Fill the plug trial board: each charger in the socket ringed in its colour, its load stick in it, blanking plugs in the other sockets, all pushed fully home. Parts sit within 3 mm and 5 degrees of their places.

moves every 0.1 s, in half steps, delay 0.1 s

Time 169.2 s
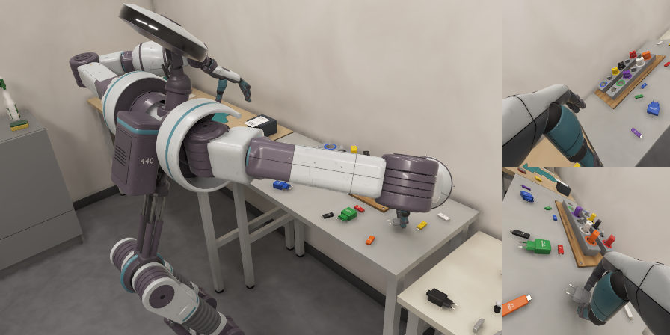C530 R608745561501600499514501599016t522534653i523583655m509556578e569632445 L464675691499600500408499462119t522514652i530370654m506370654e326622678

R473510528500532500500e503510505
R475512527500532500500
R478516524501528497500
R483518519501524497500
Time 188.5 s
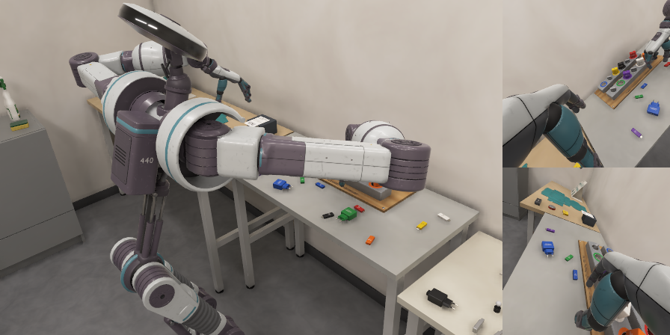C530 R564731612492600497479502598037t521519653i521597654m509555593e579643480 L464675692499600500408499462119t522514652i530370654m506370654e326622678

R535538411485464544500
R534540413484462545500
R531538419482462542500
R525536431483466534500e501530544
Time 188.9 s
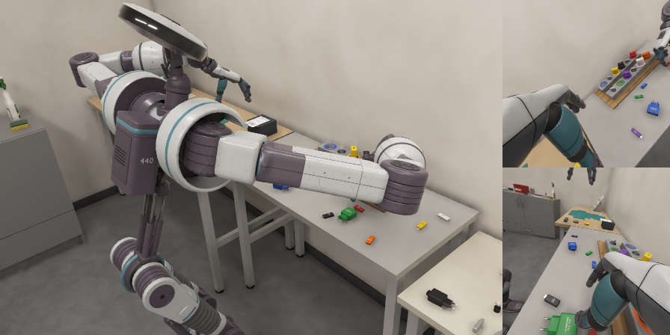C530 R569738594466592482456501590037t521519653i521597654m509555593e576655476 L464675691499600500408499462119t522514652i530370654m506370654e326622678

R520532444484472527500
R514528460487480519500
R507520477490486511500
R503514488494492505500
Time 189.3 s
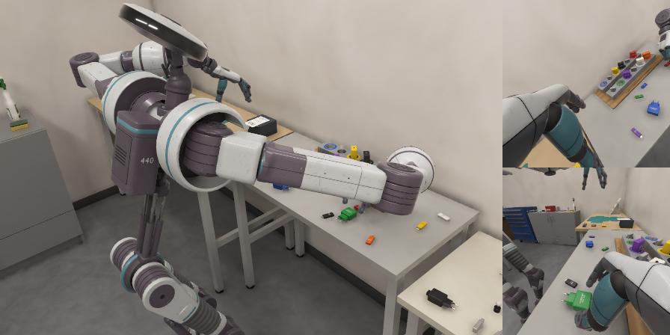C530 R573743583455583468442500581037t521519653i521597654m509555593e576661483 L464675691499600500408499462119t522514652i530370654m506370654e326622678

hold
hold
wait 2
R500502500
hold
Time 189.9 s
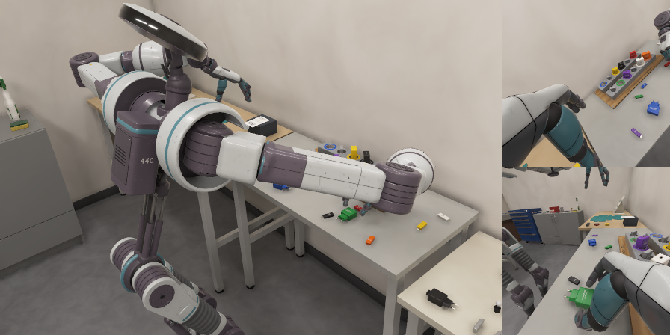C530 R573744582455582465440501580037t521519653i521597654m509555593e576662485 L464675691499600500408499462119t522514652i530370654m506370654e326622678

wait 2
R495502509
R490506516
R488520517
R493532512
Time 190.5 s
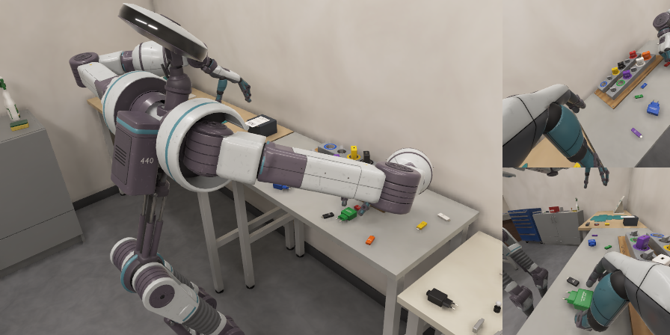C530 R571746584455582465440501580037t521519653i521597654m509555593e576663487 L464675691499600500408499462119t522514652i530370654m506370654e326622678

R496534506
R499524503e498506510
R500512500
hold
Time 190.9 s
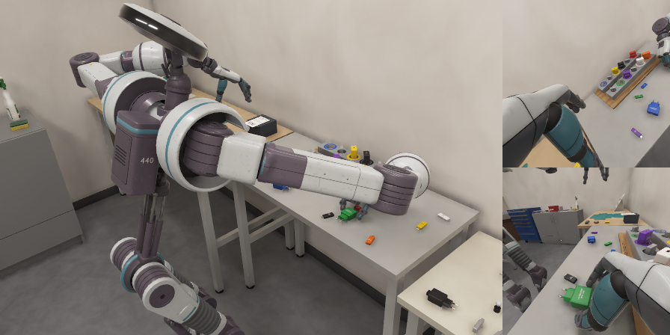C530 R571751585455582465440501580037t521519653i521597654m509555593e575665490 L465675691499600500408499462119t522514652i530370654m506370654e326622678

hold
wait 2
Rt500504500i500497500
Rt500505500i500495500
Rt500505500
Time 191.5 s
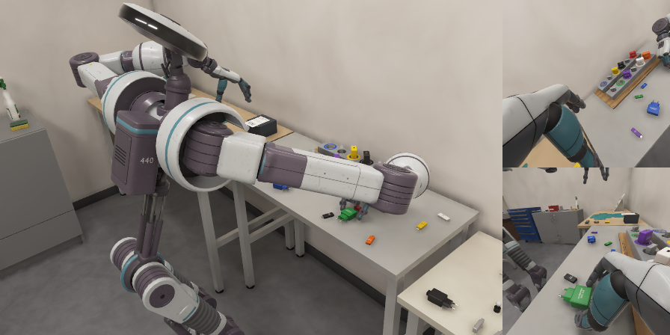C530 R571751585455582465440501580035t521520653i521596654m509555593e575665490 L464675691499600500408499462119t522514652i530370654m506370654e326622678

Rt500504500i500496500
Rt500504500i501496500
Ri501496500
Rt500504500i500496500
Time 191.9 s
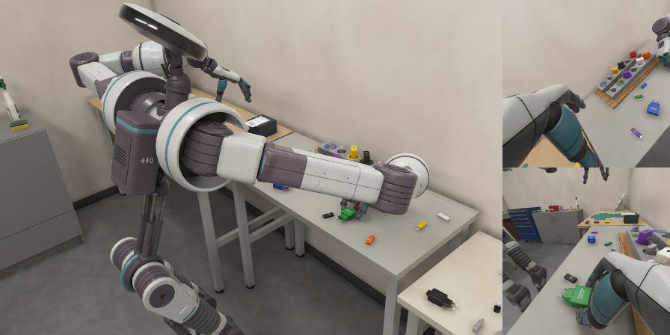C530 R571751585455582465440501580027t521525653i522590654m509555593e575665489 L464675691499600500408499462119t522514652i530370654m506370654e326622678

Rt500504500i500496500
Rt500500499i499501500
Rt501508499i501493499m500500499
Rt501517496i502483496m500499496
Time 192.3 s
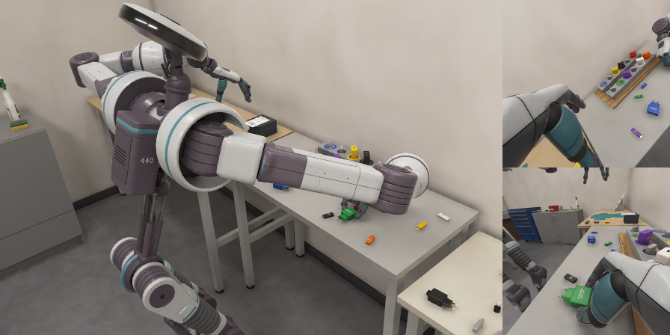C530 R571751585455582465440501580025t521527653i522589655m509555592e575665489 L464675691499600500408499462119t522514652i530370654m506370654e326622678

Rt502524494i504476494
Rm500500496
Rt502524494i504476494m500500496
Rm500500496
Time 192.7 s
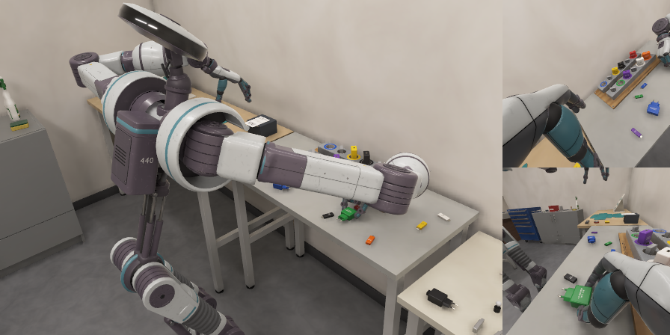C530 R571751585455582465440501580021t521529653i523588654m509554588e575665489 L464675691499600500408499462119t522514652i530370654m506370654e326622678

Rm500500496
Rm500500496
hold
R500494500502500499500m500500496
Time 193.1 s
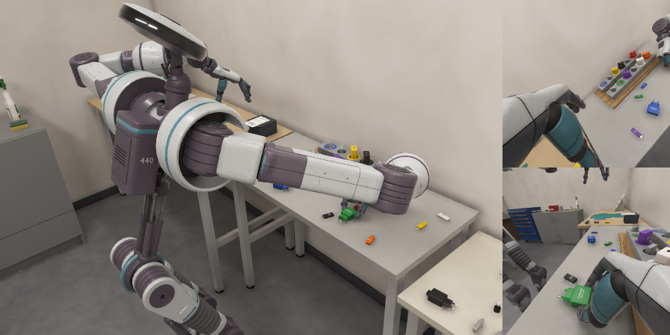C530 R571751585455582465440501580021t521529653i523587654m509554583e575665489 L464675691499600500408499462119t522514652i530370654m506370654e326622678

R499486503
R497472512504504494500
R494462525507508488500m500501498
R491448546516514477500
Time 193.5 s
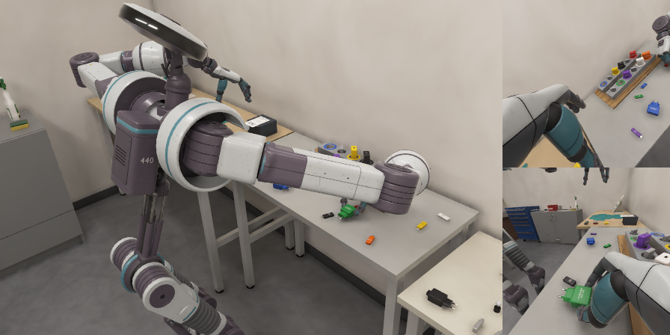C530 R570747587457584468441501581021t521529653i523587654m509554580e576664488 L465675691499600500408499462119t522514652i530370654m506370654e326622678

R485440567520518468500e508456465
R479438583525524459500e510450469
R476442591525526455500e509448476
R476448595526528452500e508450494
